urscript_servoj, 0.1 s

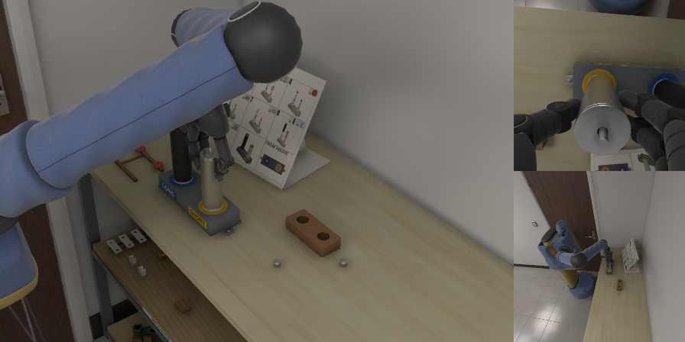R joints 130 37 -122 127 -65 21 88, 611 -162 157, 0 3 -100, 4 100 3, 39, tips 0 -31 176, 15 31 178, -15 30 178. Torso joints 551. Base. Camera -178 -1323 1114, 51 64 -57, 78 -62 0
servoj([2.2607, 0.6387, -2.1362, 2.2085, -1.1300, 0.3599, 1.5421])
rq_move(190)
set_thumb([0.000, -0.031, 0.176])
set_index([0.015, 0.031, 0.178])
set_middle([-0.015, 0.030, 0.178])
set_torso([0.551])
set_base([0.000, 0.000, 0.0000])

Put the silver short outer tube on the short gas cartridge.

servoj([2.2583, 0.6401, -2.1379, 2.2089, -1.1280, 0.3559, 1.5408])
rq_move(214)
set_thumb([0.000, -0.005, 0.167])
set_index([0.015, 0.009, 0.171])
set_middle([-0.015, 0.009, 0.171])
set_base([0.000, 0.000, -0.0002])
